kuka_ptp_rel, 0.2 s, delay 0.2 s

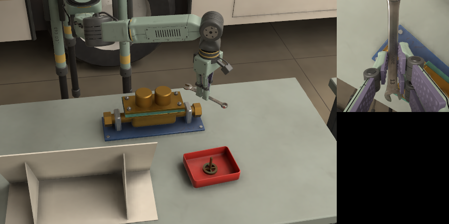R joints -10 115 -89 68 -66 100 31, 631 429 147, -1 0 -100, 76 -66 -1, 13. Torso joints 604. Base. Camera 1891 253 1130, -76 4 -65, 2 100 3

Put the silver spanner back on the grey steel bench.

PTP_REL {A1 -5.95, A2 -2.94, A3 -3.15, A4 -7.07, A5 -1.33, A6 -1.60, A7 7.62}
GRIP(0.0)
